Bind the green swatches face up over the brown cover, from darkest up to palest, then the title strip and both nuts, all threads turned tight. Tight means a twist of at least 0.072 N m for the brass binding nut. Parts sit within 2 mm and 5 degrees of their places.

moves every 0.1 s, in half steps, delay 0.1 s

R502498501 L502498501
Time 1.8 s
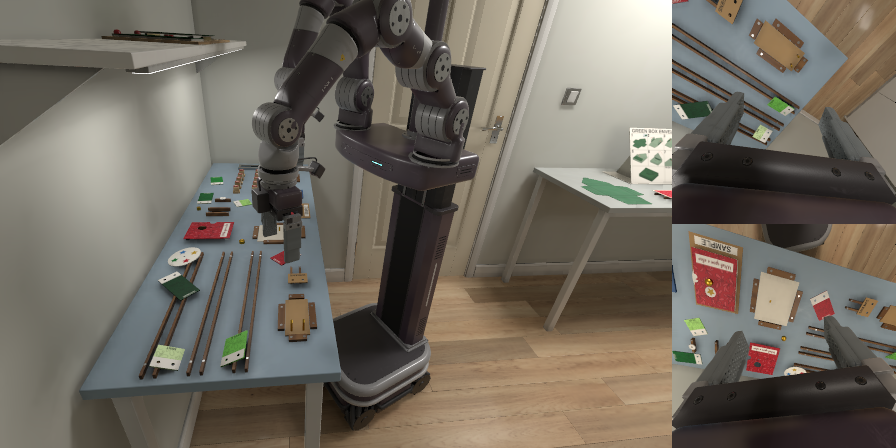C529 R467583491499600500554500416094e492467519 L475590388501600500553500415094e517489422

R502504501 L501502503
R501516503e498518499 L501514503e500518500
R501532503e500534500 L502532501e500536500
R502546501e498546499 L502546501e498548499
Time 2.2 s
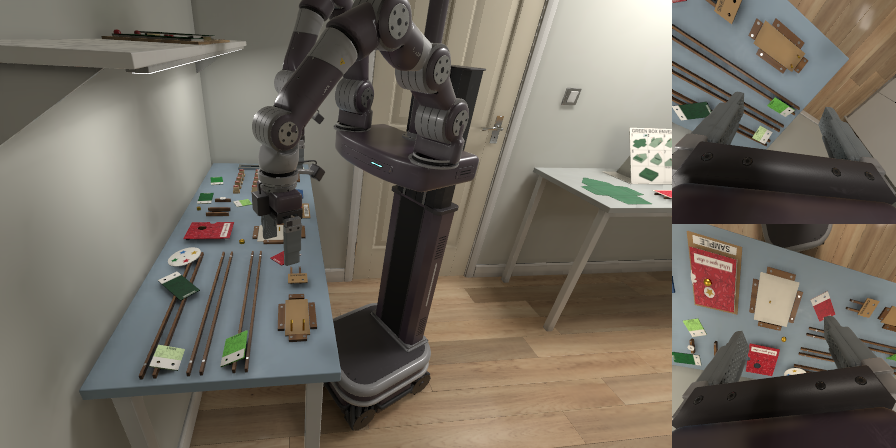C529 R467586491499600500554500416094e492468518 L475593388501600500553500415094e517490422

R502552501e494550494 L502550501e497548498
R502550501e496548495 L501548503e497548498
R501544503e498544499 L501544503e498546499
R501538503e502542501 L501540503e500544500
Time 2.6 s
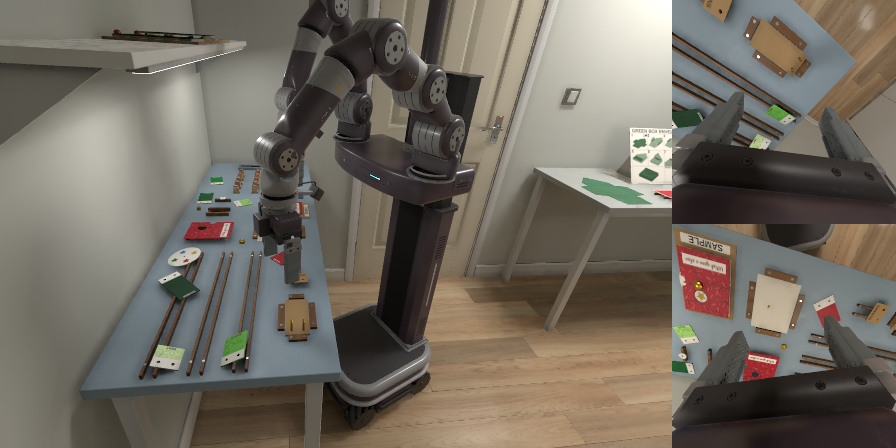C529 R467595491500600500554500416094e491478518 L475602388501600500553500415094e516500422

R503540502e500542500 L502538501e500544500
R502538501e502542501 L502536501e502542501
R502528501e506536506 L502528501e503536502
Re506520506
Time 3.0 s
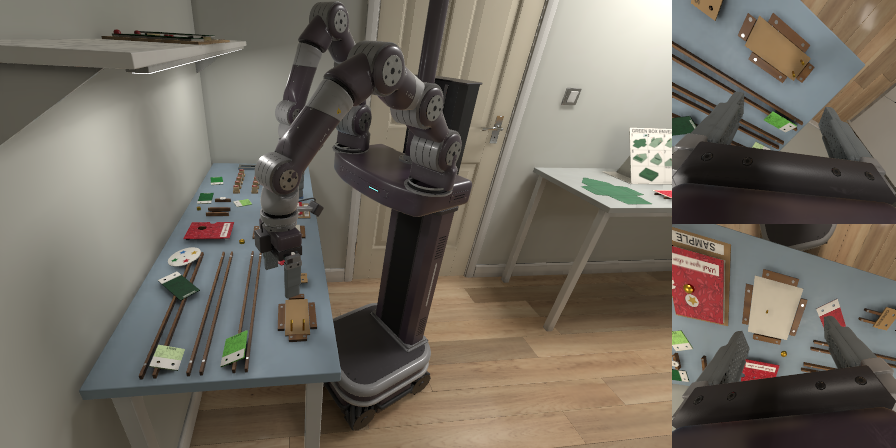C529 R467604491499600500554500416094e492487518 L475611388501600500553500415094e517509422

hold
hold
R501502503
hold
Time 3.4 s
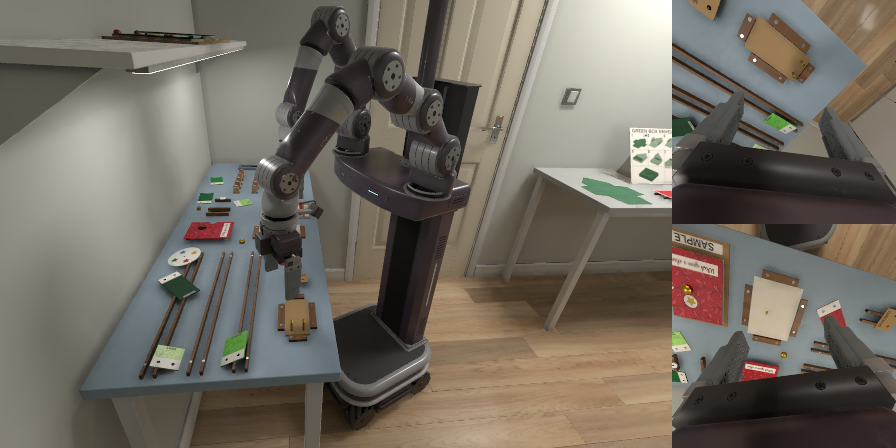C529 R467605491499600500554500416094e492490519 L475612388501600500553500415094e517511422

B501501500
R502498501 B507505500
B518512500
B530521500
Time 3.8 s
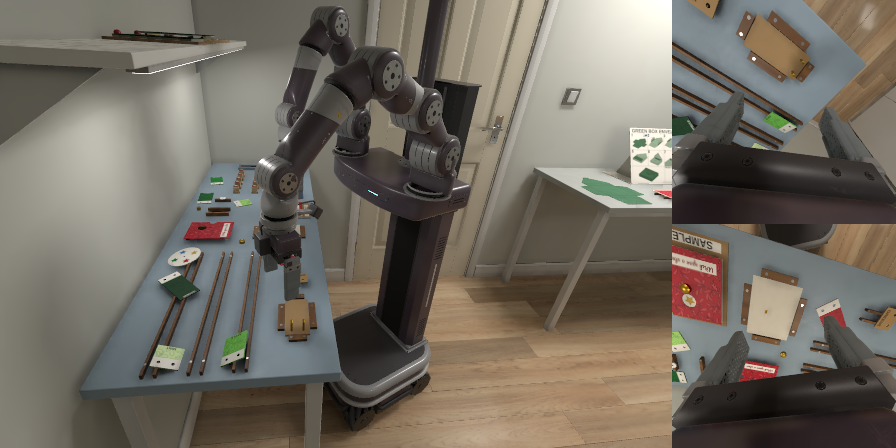C529 R466605490499600499554500416094e492490518 L475612387501600500553500415094e517511421

B540529499
B547533499
B549534500
B546532500
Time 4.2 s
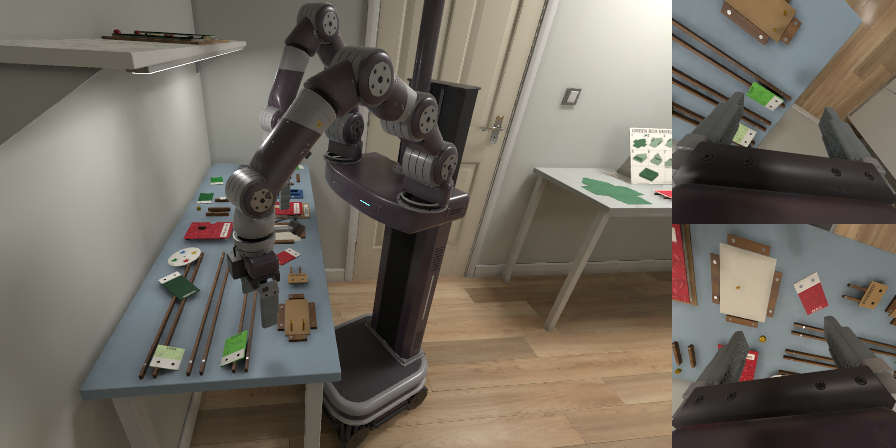C529 R458605469499600500554500416094e485490500 L466613366501600500553500415094e509511404

B539528500
L505494508 B528520499
B515511500
hold
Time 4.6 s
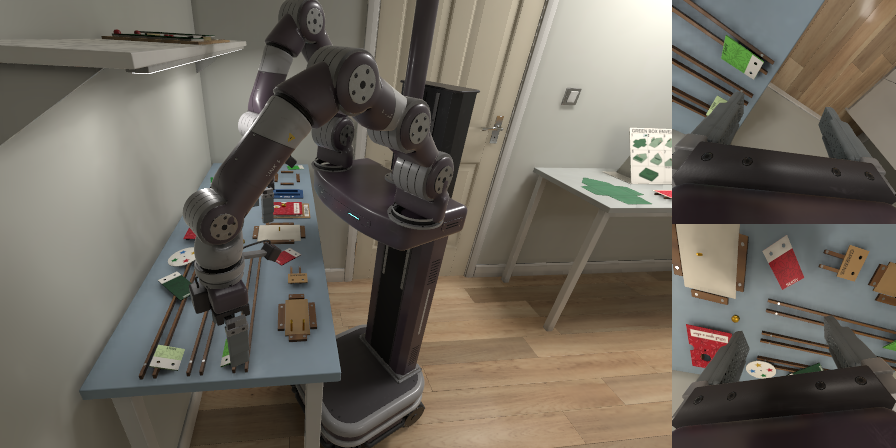C529 R451606453500600500554500416094e477490482 L459613349501600501553500415094e502511385

hold
hold
hold
hold
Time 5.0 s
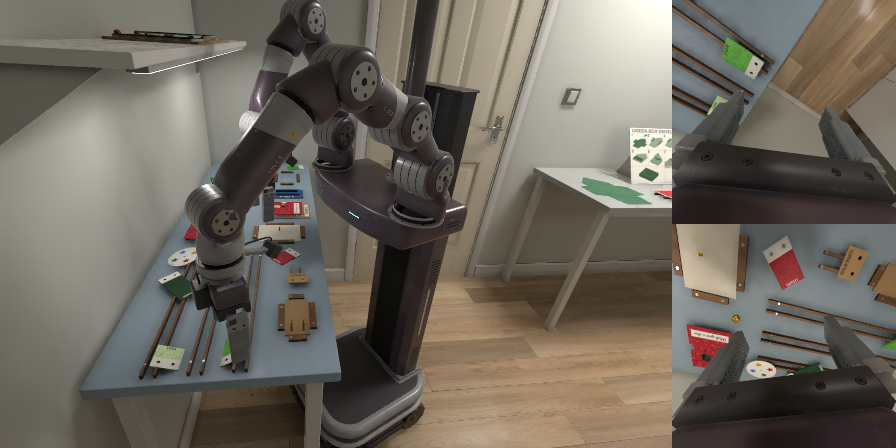C529 R451605453499600499554500416094e477490481 L460612350501600500553500415094e501511384

hold
hold
hold
hold
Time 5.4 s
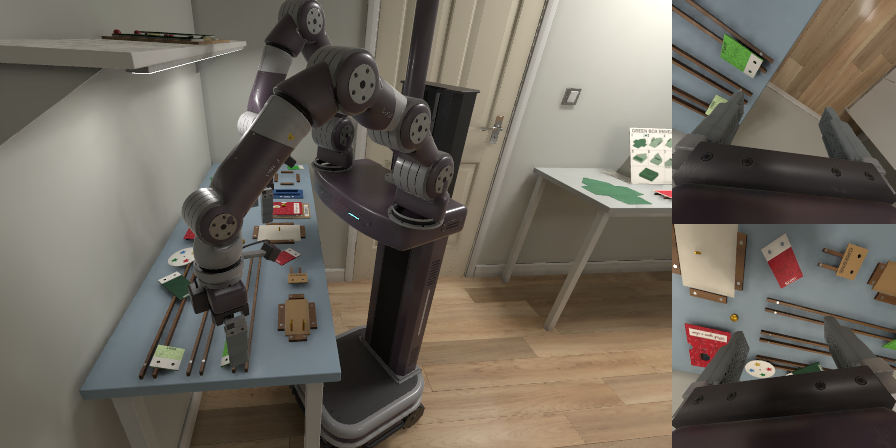C529 R451605452499600500554500416094e477490480 L459613349501600500553500415094e501511384

hold
R492504497500506500468
R483508494500512500500
R466516486500522500500
